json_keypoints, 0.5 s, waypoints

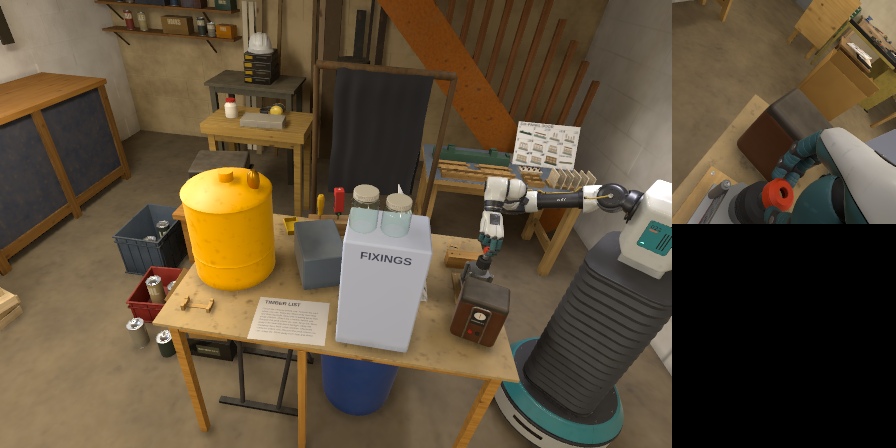R 470 -378 229, 0 -1 -100, 75 66 0, 24, tips 15 27 124, 24 66 125, 6 67 125, -10 43 56, -22 42 51. Base. Camera 1591 31 1038, -55 -61 -57, -76 64 5
{"arm": {"points": [469.9, -376.7, 349.0, 453.8, -392.5, 229.1, 486.9, -363.3, 229.0], "thumb": [15.1, 27.3, 123.8], "index": [23.9, 65.9, 125.0], "middle": [6.2, 66.9, 124.7], "ring": [-9.8, 43.1, 56.2], "little": [-21.8, 41.7, 51.0]}, "base": [0.0, 0.0, 0.000]}

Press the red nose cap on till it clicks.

{"arm": {"points": [470.6, -377.7, 344.9, 460.1, -387.9, 225.0, 482.0, -368.5, 224.9], "thumb": [16.1, 40.6, 120.3], "index": [22.9, 59.7, 123.3], "middle": [6.0, 60.0, 122.1], "ring": [-10.2, 42.6, 55.7], "little": [-21.3, 41.0, 51.2]}, "base": [-0.3, -0.2, 0.000]}
